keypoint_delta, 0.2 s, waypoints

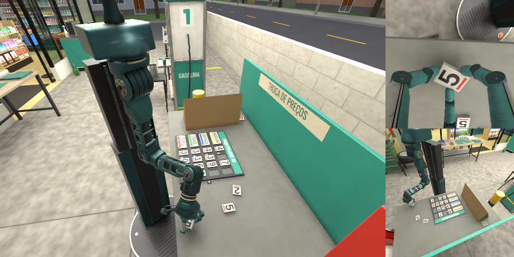R -36 780 372, 0 100 0, 33 0 94, 44, tips 0 -30 152, 26 15 152, -26 15 152. Base. Camera 819, -1 60 80, 100 2 0

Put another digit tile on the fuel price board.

R502499505504500514492500486t500504499i493496497m507497497 B500500500
